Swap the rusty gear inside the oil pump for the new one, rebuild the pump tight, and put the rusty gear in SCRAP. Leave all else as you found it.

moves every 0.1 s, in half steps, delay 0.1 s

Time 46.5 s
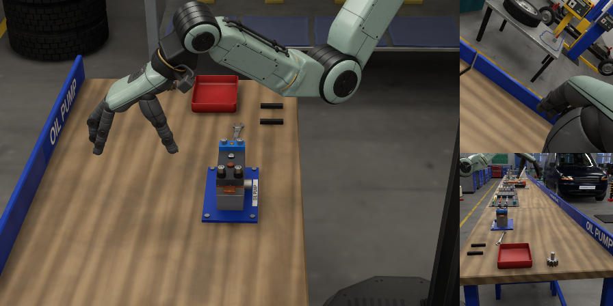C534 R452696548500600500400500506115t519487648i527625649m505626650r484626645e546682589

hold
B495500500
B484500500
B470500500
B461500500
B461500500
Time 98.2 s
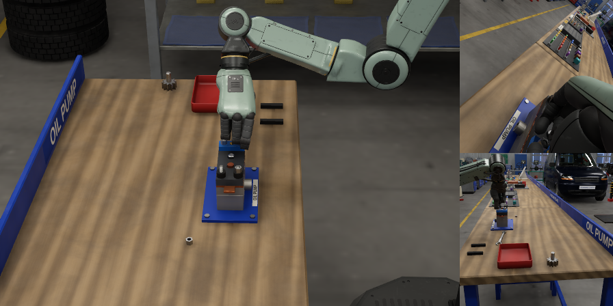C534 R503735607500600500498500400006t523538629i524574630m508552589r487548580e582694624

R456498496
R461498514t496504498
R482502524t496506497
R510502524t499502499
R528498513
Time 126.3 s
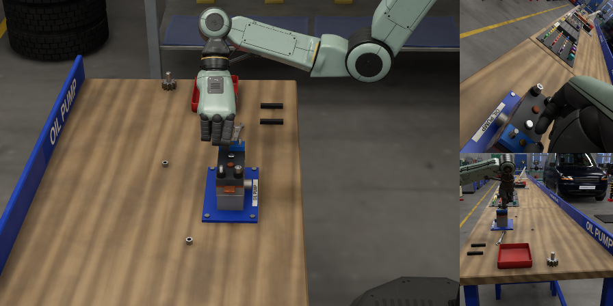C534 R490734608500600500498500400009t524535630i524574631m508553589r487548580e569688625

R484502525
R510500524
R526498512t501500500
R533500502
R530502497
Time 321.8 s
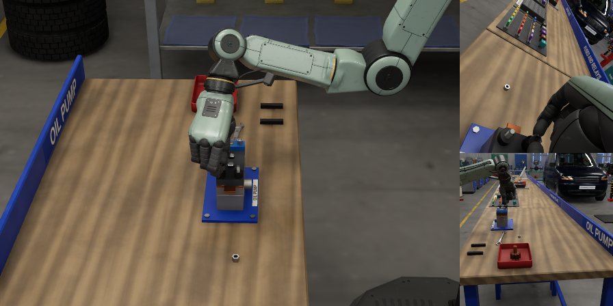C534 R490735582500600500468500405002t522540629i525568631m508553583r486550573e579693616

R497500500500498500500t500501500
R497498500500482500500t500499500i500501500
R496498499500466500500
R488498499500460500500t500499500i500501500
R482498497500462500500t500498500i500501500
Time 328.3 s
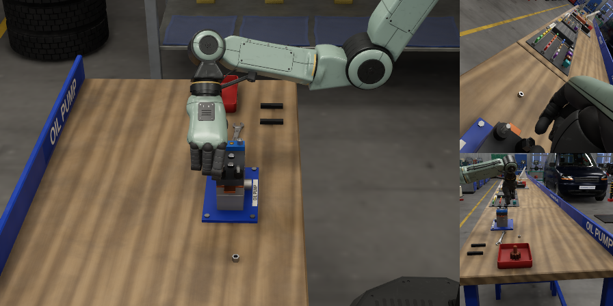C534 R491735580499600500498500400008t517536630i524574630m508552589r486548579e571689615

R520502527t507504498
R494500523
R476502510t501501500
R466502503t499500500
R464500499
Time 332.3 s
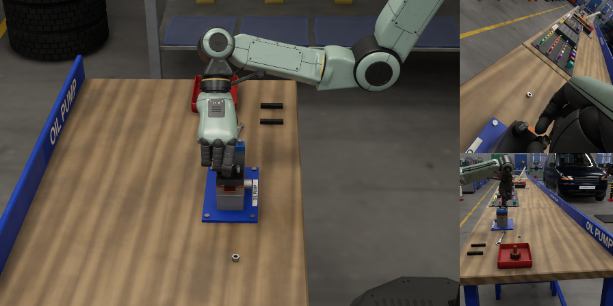C534 R493735584500600500498500400004t522540629i524574630m508552589r486548579e574690617

hold
hold
R489500502
R475500504
R466500503
R462500497
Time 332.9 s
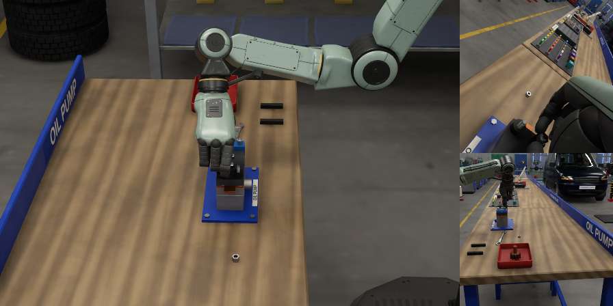C534 R491735584500600500499500400006t522540629i524576631m508552589r486548579e570688617

R477500484
R498498472i500498500
R528498478
R546500494i500500501
R539502514i500501500
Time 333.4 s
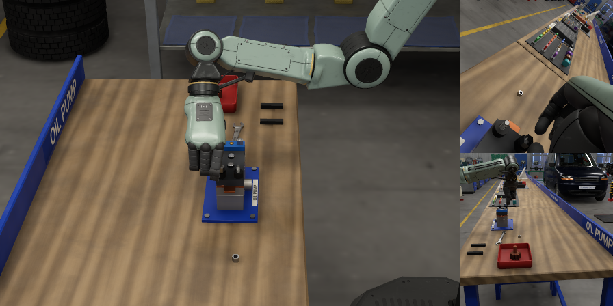C534 R489735580499600500498500400008t518536630i524573631m508552589r486548579e571689615

R518502526t505504499
R491502523i500500499
R475502511t501500500
R468500504t499500500i500499500
R466500500
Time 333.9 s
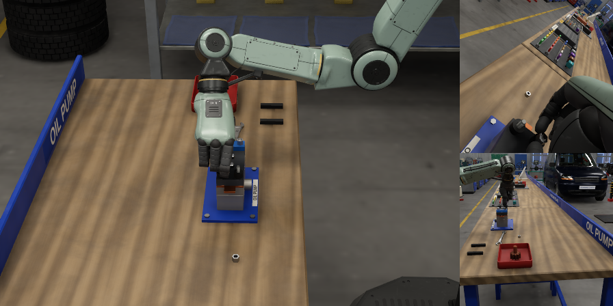C534 R491735584500600500499500400006t523539629i524576631m508552589r486548579e570689617

R480500483i500497499
R498498472
R526498477
R545500493
R538502515t504501499
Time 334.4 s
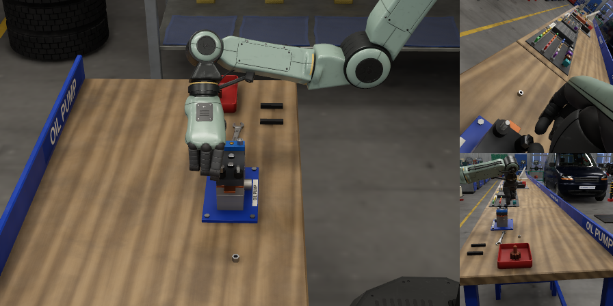C534 R489735580499600500498500400008t517536630i524573630m508552589r486548579e571689615

R519502528t506504498
R491500523
R475502511t500501500
R466502503
R464500499
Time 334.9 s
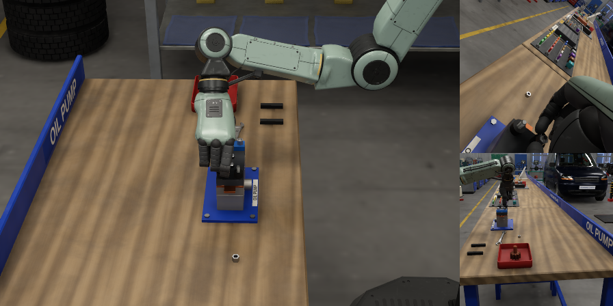C534 R491735584500600500499500400006t523539628i523576631m508552589r486548579e570689617

R479500485
R498498472
R526498477
R545500493
R538502515
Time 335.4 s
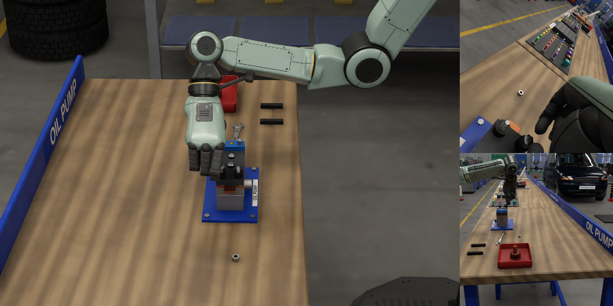C534 R489735580499600500498500400008t517536629i524573630m508552589r486548579e571689615

R520502527t506504499
R494500523
R475502511t501500500
R466502503t499500500
R461500499i500498500
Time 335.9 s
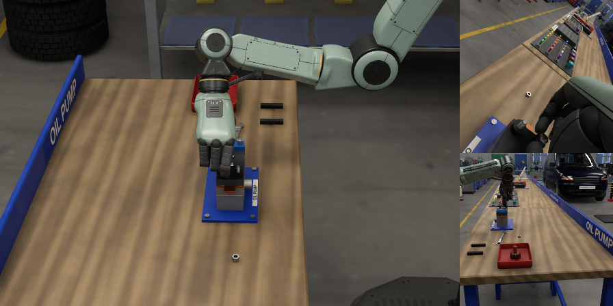C534 R491735584500600500499500400006t523539629i523576631m508552589r486548579e570689617

R479500485
R498498472
R526500477
R545500493
R538502515
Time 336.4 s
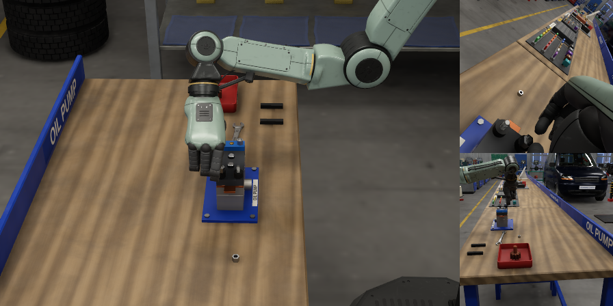C534 R489735580499600500498500400008t517536630i524574631m508552589r486548579e571689615

R520502527t506504499
R494500523t503503499
R475500511t501500500
R465500504
R457500501
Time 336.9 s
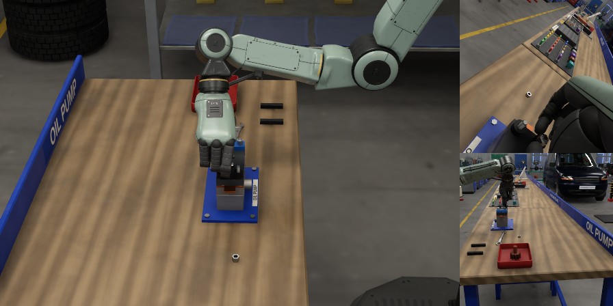C534 R492736584501600500499500400005t523539629i525574630m508552589r486548579e571689617

R466500495t499500500i499499500
R487502493500504500500
R510502493500518500500
R521498495500530500500
R516496499500522500500
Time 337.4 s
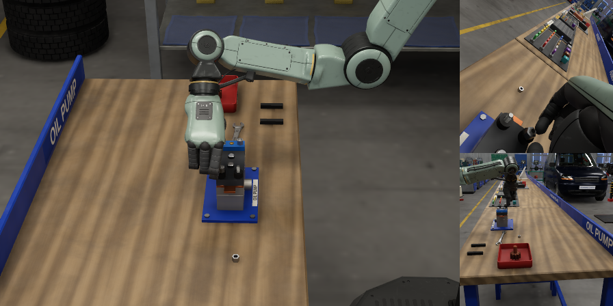C534 R488736583500600500489500401005t522539629i524574631m508552589r486548579e573690616

hold
hold
hold
R500500500
hold
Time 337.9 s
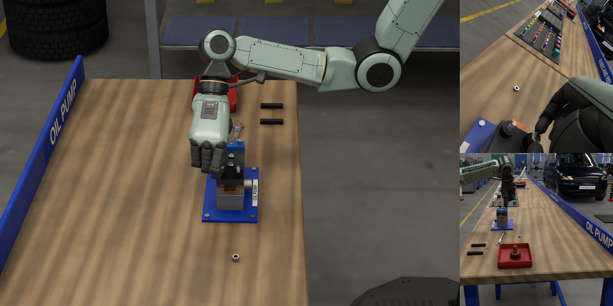C534 R490736583500600500483500401005t522539629i524574631m508552589r486548579e575691616

R503500500
R501500498
hold
hold
hold
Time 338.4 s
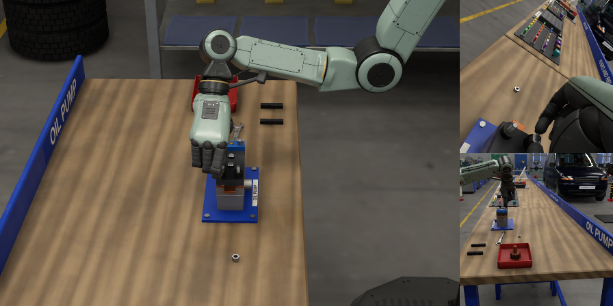C534 R490736582500600500483500401005t522539629i524574631m508552589r486548579e575691616

Rt500503500i500496500
Rt500505500i500495500
Rt500500499i500495500
Rt500500499i500499499
Rt501507496i501493496m500500499r500500499
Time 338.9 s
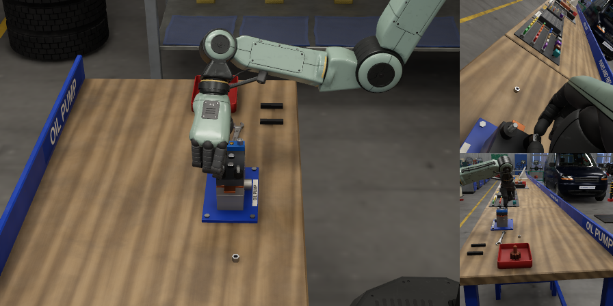C534 R490736583500600500483500401002t522540629i524570631m508552589r486548579e575691616

Rt502514494i503488493m500500496r500500496
Rt502512495i502490495
Rt501508497i501493497m500500496r500500496
R503500500500514500500t501510496i501490495m500500496r500500497
R503500500500536500500t501509496i501491495m500500496r500501497
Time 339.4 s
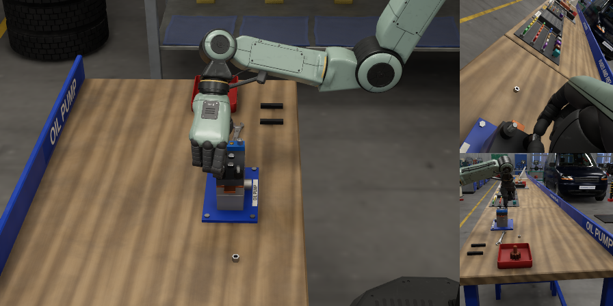C534 R490736583500600500482500402000t522542628i524569630m508552584r486548575e576692616

R503500500500552500500m500500496r500501497
R502502501500556500500t502511495i502490495m500500496r500501497
R502502501499556502500t503513494i502489494m500500496r500501497
R502502501502558501500t504514493i503487493r500501497
R502502501502558501500t505516492i503485491m500501498
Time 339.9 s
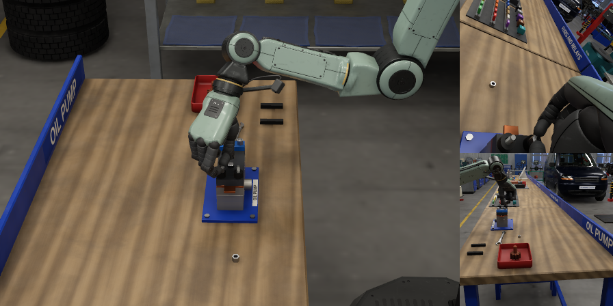C534 R490735583500600499437500422000t520542628i524569631m508553578r486550570e590696615

R502502501500558500500t506518490i503483489r500501498
R504502498500544500500m500501499
R502502497502520501500r500501499
hold
hold
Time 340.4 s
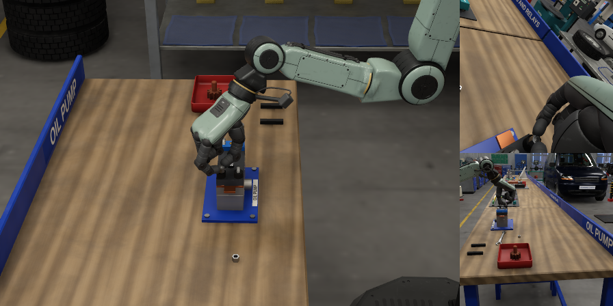C534 R490735583500600500414500449000t518542629i526569631m508554576r486551567e597698615

R502502501t507514493i502487493
R502500501t502505498i500495498
R503498502t499500500i499500500
R502496504t499499500i499501500
Rt500498500i500501500
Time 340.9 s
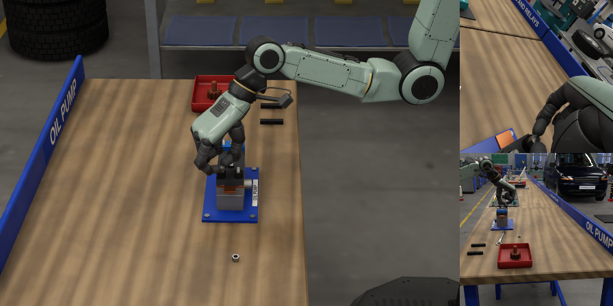C534 R490735583500600500414500449000t518542629i525570631m508554576r486552567e597698615

Ri500501500
Rt500496500i500503499
Rt501494500i499507499m500499504r500498504
Rt503496500i498507499m500500507r500497507
Rt503498500i498503500m500500507r501497508
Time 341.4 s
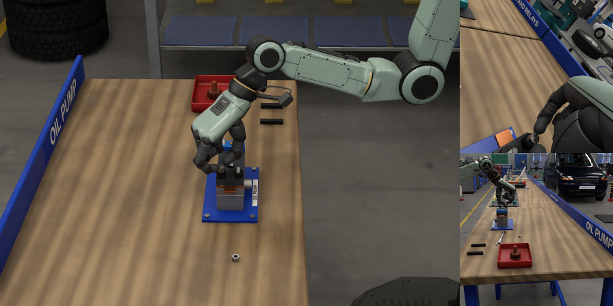C534 R491735584500600500414500449009t518537629i525576630m508553578r486550569e597698615

Rt503500500m500500507r500499507
R497500500m499499506r500500505
Rm499499505
Rm500500502r500500502
Rm500500501
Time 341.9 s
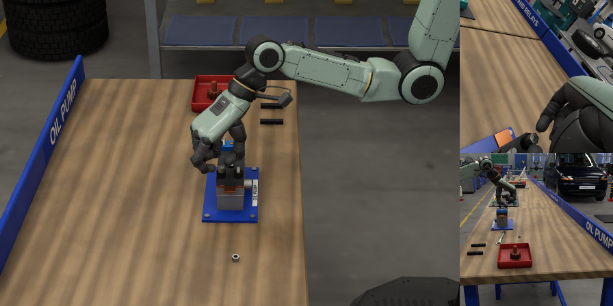C534 R490735584500600500414500450010t522536629i523577630m508552589r486548579e597698615

Rm500500501
R500492500
R500478500
R498466513500498500500
R493462534500494500500
R488470558498490499500
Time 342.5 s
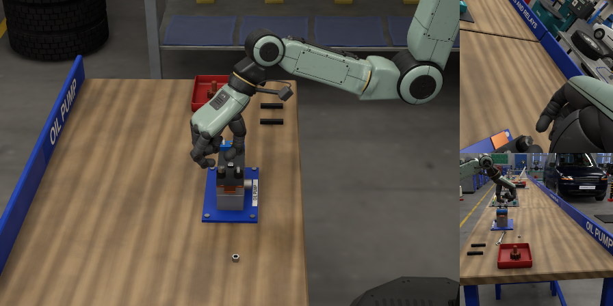C534 R490729586500600500414500448010t522536629i523577630m508552589r486548579e594697615

R483488582498484499500
R478500595500482500500
R479502598501482498500
R479504598501482498500
R480504596500482500500
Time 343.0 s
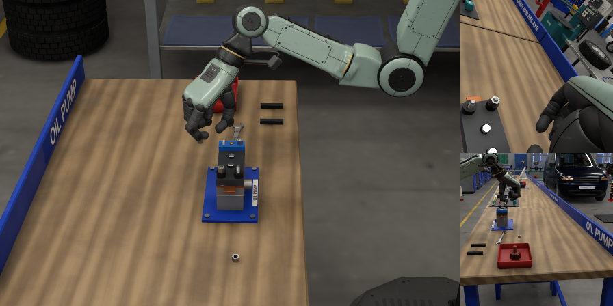C534 R485727610500600499423500436010t522536629i523577630m508552589r486548579e585695623

R480502596500482500500
R479502598503482500500
R477502597503482500500
R480502596500482500500
R481508595500482500500
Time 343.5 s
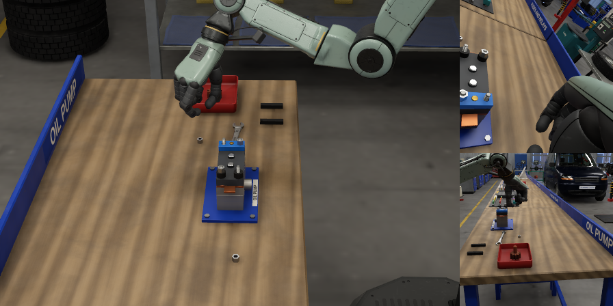C534 R479728637500600499436499423010t522536629i523577630m508552589r486548579e572688636

R480518592503482500500
R484542570503486500500
R491572533
R498588506
R501582496502500501500
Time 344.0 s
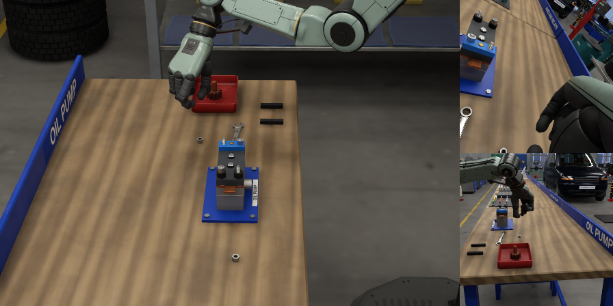C534 R475740655501600499446500416010t522536629i523577630m508552589r486548579e564681645

R502566497
R501550498
R500530500
hold
hold
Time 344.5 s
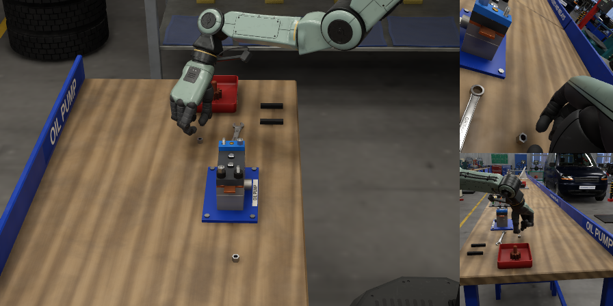C534 R475754654500600500446500416010t522536629i523577630m508552589r486548579e563680645

R501500498
hold
hold
R503510490500498500500
R505520479500496500500
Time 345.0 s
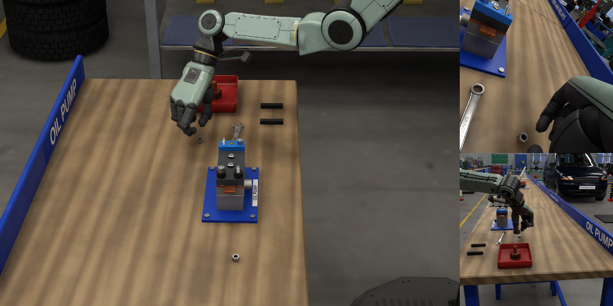C534 R475755654500600500446500416010t522536629i523577630m508552589r486548579e563680645

R504526484500496500500
R501528491
R500522497
R500516500
hold
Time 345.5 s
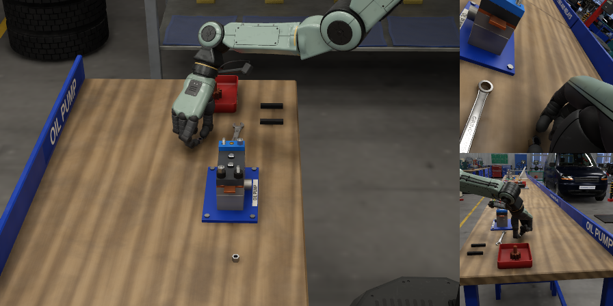C534 R476762651500600500448500415010t522536629i523577630m508552589r486548579e562680644

hold
R500500500
hold
Rt500501500i500499500
Rt500504500i500495500
hold
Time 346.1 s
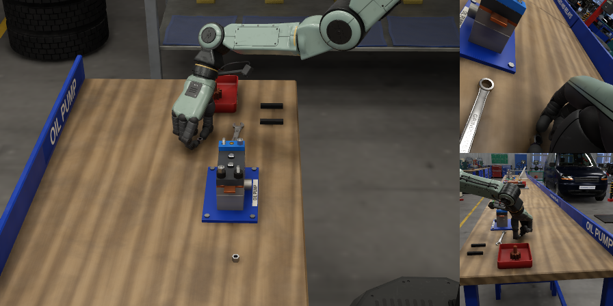C534 R476762651500600500448500415009t522536629i523577630m508552589r486548579e562680644

Ri500495500
Rt500502500i500495500
Ri500495500
Rt500502500i500495500
Rt500500499i500499499
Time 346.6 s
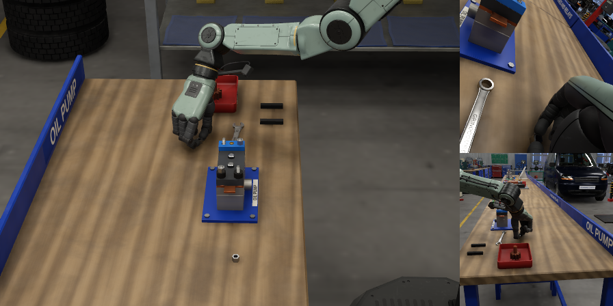C534 R476762651500600500448500415002t522540629i524570631m508552589r486548579e562680644

Rm500500497r500500497
Rt501503499i501497499m500500496r500500496
hold
Rm500500497r500501497
Rm500500497
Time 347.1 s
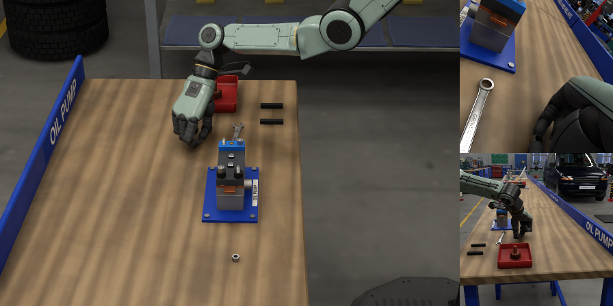C534 R476762651500600500448500415001t522540629i525569631m508552586r486548576e562680644

R500498500r500501498
R500494500
R500486500
R500476500
R500466500
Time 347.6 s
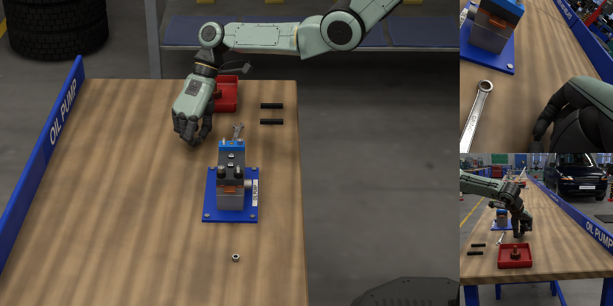C534 R476760651500600500448500415001t522540629i525569631m508552583r486550573e563680644

R500448500
R500432500
R500418500
R501410498
R505410489498496499500
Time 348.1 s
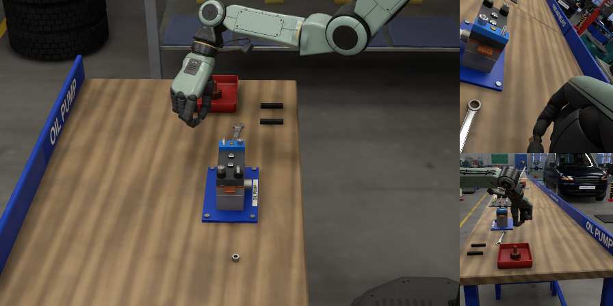C534 R476742651499600500448500415001t522540629i525569631m508552583r486550573e565683642

R510420473500492497500
R520450445501486498500
R529478419498480499500
R531494409498478499500
R532498407498478499500
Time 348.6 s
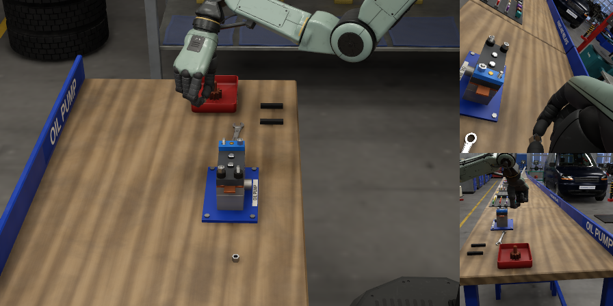C534 R481727637499600500458500409001t522540629i525569631m508552583r486550573e569686635

R534500409498478499500
R533500413498478499500
R530504421498480499500
R524510433498484499500
R516518457498488499500
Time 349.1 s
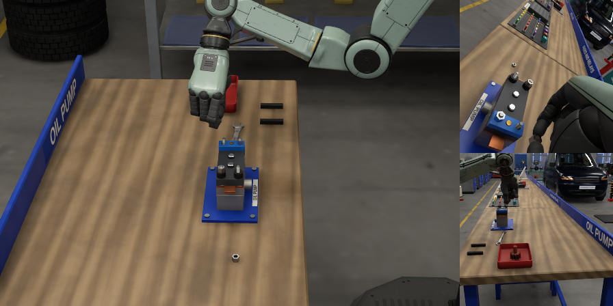C534 R490727614500600500477500403001t522540629i525569631m508552583r486550573e574690626

R507522480
R502516494
hold
hold
hold
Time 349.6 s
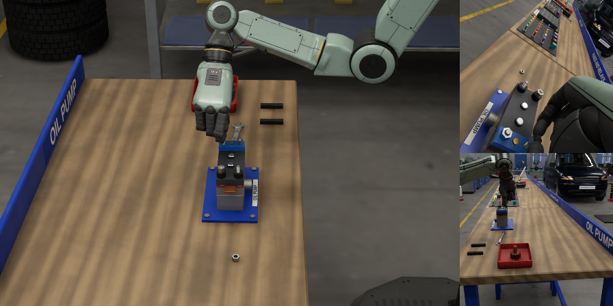C534 R491731609500600500481500402001t522540629i525569631m508552583r486550573e575691625

R500502500
R500506500
R500506500
R500504500
R500504500
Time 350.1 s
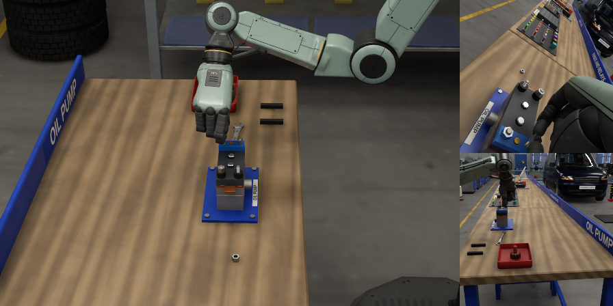C534 R491732609500600499481500402001t522540629i525569631m508552583r486550573e575691625

R500506500
R500506500
R500506500
hold
hold
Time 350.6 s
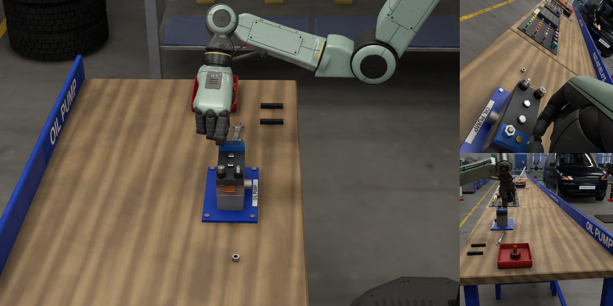C534 R491733609500600499481500402001t522540629i525569631m508552583r486550573e575691625

hold
R500502500502508501500
R500506500502516501500
R500506500500518500500
R500504500500516500500
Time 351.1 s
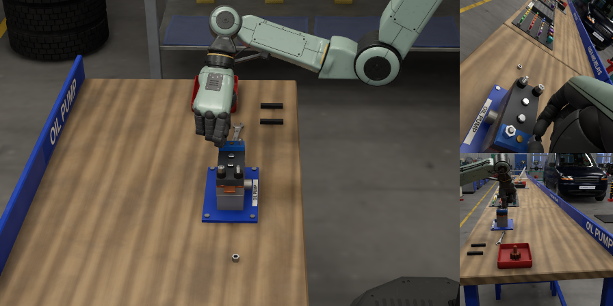C534 R491734609500600500472500404001t522540629i525569631m508552583r486550573e578692625

hold
R500502500
hold
R500500500500502500500
hold
hold
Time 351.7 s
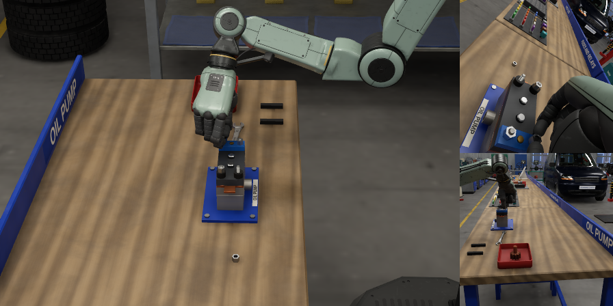C534 R491735609500600500467500405001t522540629i525568631m508552583r486550573e579693624

Rt501502499i500498499
R499500502500496500500t500501500i500499500
R497498500500482500500t500499500i500501500
R496498499500468500500
R488498499500460500500t500499500i500501500
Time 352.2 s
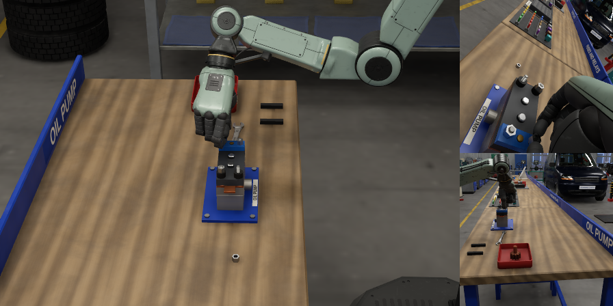C534 R491734609500600500476500403002t522539629i525569631m508552583r486550573e578692625

R482500497500462500500t500499500i500501500
R485500489500476500500t500497500i500503500
R500500483t500499500i499504500m500500503r500499503
R527498487t500501499i499503499m500500505r500499504
R544498497m500500505r500499505
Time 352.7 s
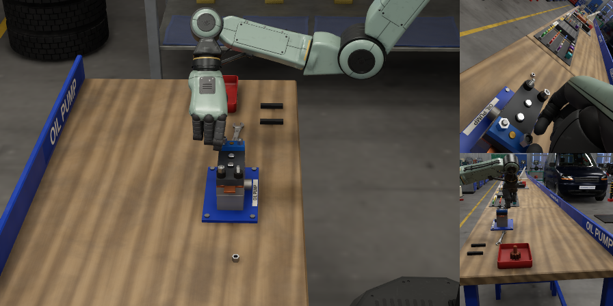C534 R490734607499600500499500400007t519536630i524574631m508552586r486549576e570688625

R537500514t503503499
R520502524t505504499
R492502521
R475502511t501500500m500500501
R468500504t499499500r500500501
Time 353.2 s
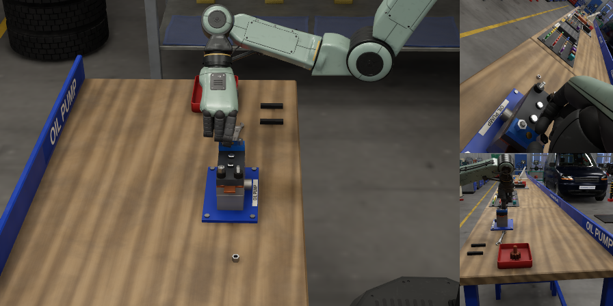C534 R493734611500600500499500400005t523540629i524576631m508552589r486548579e571689626

R467500498
R480500483i500497499
R499498470
R526498477500500500500i500499500
R545500493
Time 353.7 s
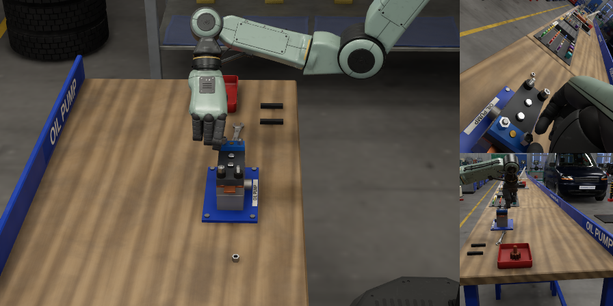C534 R490734607499600500499500400007t519537629i524574630m508552589r486548580e570688625

R538502515t504502499
R518504526t506504498
R491500523t502503499
R475500511t500501500
R466500503
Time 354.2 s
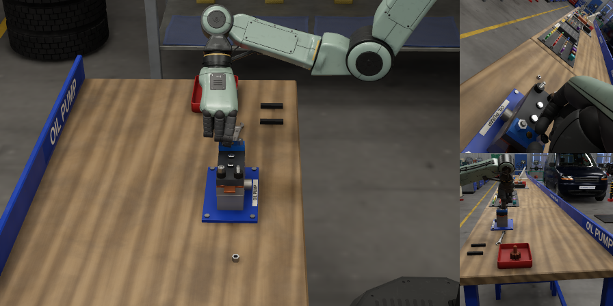C534 R493734611500600500499500400005t523539628i524576631m508552589r486548580e571689626

R465500497
R480500483
R501500471
R526498477
R545500493
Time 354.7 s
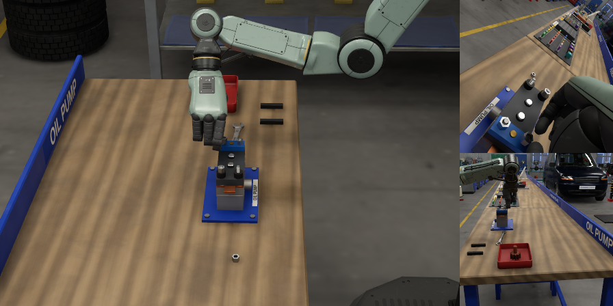C534 R490734607499600500499500400007t519537629i524574631m508552589r486548580e570688625

R538502515
R520502527t505504499
R492500521t502503499
R475502511t500501500
R466500503
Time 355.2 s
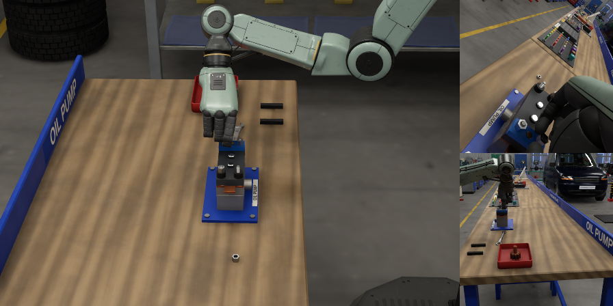C534 R493735611500600500499500400005t523540629i524576631m508552589r486548580e571689626

R465500497
R480500483t500499500
R500500473
R526498477
R545498493
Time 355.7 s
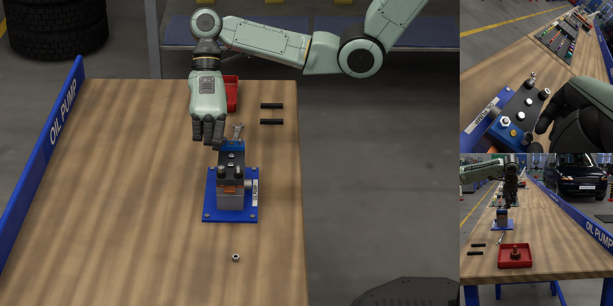C534 R490734607499600500499500400007t519537629i524574631m508552589r486548580e570688625

R539502514
R518504526t505505498
R491500523t502503499
R475500511t500501500
R466500503
